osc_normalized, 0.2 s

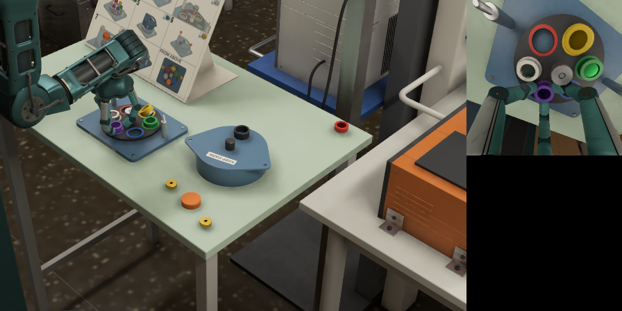R 290 99 916, 0 0 -100, 14 -99 0, 30, tips 0 -23 152, 20 11 151, -20 12 152. Base. Camera -394 -1253 1979, 48 63 -61, 80 -60 1

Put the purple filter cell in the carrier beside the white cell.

[0.000, 0.000, -0.002, 0.000, 0.000, 0.000, 0.59, 0.000, -0.032, 0.010, 0.041, 0.028, 0.015, -0.046, 0.029, 0.016, 0.000, 0.000, 0.000]
